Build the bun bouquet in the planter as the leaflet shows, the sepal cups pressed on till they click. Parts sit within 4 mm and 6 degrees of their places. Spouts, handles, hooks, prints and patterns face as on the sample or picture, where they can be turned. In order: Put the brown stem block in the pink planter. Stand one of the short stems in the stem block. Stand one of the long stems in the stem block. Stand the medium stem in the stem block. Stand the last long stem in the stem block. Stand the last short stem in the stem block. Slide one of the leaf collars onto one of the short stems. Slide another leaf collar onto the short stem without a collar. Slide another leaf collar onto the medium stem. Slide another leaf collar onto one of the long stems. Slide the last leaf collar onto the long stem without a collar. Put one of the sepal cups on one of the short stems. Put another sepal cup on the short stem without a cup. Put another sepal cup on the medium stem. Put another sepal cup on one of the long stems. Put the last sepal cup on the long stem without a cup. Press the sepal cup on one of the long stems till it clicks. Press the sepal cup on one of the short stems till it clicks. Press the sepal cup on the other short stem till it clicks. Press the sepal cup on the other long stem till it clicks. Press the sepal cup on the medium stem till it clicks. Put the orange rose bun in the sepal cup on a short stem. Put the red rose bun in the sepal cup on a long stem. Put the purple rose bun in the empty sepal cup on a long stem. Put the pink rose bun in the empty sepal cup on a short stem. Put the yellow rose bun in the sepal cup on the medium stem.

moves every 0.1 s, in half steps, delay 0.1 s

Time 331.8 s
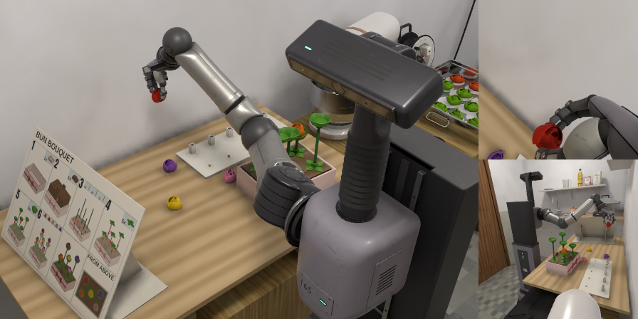C537 R461697587500600499446501584033t512515604i520561605m505561606r491536549e530696532

B489560429
B489562426
B489560426
B489556431
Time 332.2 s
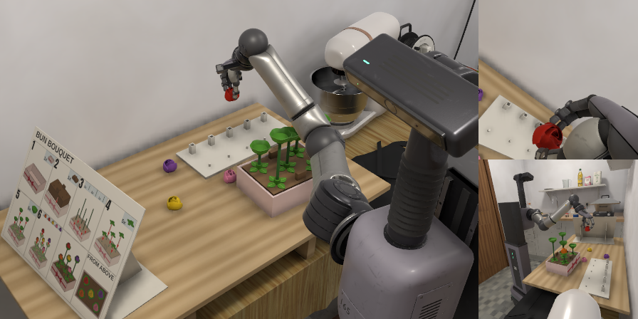C537 R512697588499600499465500594033t512515604i520561605m505561606r491536549e568695520

B490550439
Rt501506499i500498500 B492541450
R496500500500500498500 B494530463
B496518479
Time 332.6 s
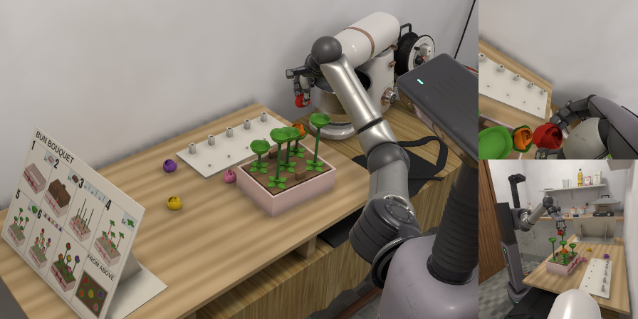C537 R552696581499600500481500598033t512516604i520561605m505561606r491536549e593695506

R496502502
hold
hold
hold
